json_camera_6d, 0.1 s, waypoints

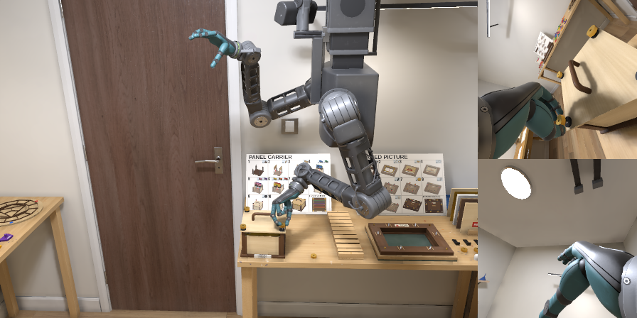R -121 -382 1490, -60 59 -54, -51 -81 -31, 96, tips 15 -12 123, 21 106 124, 4 106 125, -13 107 122. L 175 255 1694, 3 99 -17, 98 0 21, 17, tips 14 -30 125, 23 -64 125, 6 -60 124, -10 -41 61. Base. Camera 992, -3 -94 -35
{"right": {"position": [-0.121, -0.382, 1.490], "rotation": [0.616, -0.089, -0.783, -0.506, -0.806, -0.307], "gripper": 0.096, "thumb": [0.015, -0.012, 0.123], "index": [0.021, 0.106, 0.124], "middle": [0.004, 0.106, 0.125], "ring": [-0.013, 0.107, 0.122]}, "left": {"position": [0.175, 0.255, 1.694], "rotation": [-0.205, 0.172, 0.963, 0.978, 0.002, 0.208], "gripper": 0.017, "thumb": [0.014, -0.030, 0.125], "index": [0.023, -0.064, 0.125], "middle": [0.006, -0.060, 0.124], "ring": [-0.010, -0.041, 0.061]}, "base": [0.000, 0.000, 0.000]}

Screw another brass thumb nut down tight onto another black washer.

{"right": {"position": [-0.121, -0.383, 1.490], "rotation": [0.615, -0.080, -0.784, -0.499, -0.809, -0.309], "gripper": 0.096, "thumb": [0.015, -0.012, 0.123], "index": [0.021, 0.106, 0.124], "middle": [0.004, 0.106, 0.125], "ring": [-0.013, 0.107, 0.122]}, "left": {"position": [0.175, 0.255, 1.693], "rotation": [-0.203, 0.173, 0.964, 0.979, -0.001, 0.206], "gripper": 0.002, "thumb": [0.016, -0.034, 0.123], "index": [0.023, -0.060, 0.125], "middle": [0.006, -0.059, 0.124], "ring": [-0.010, -0.041, 0.060]}, "base": [0.000, 0.000, 0.000]}
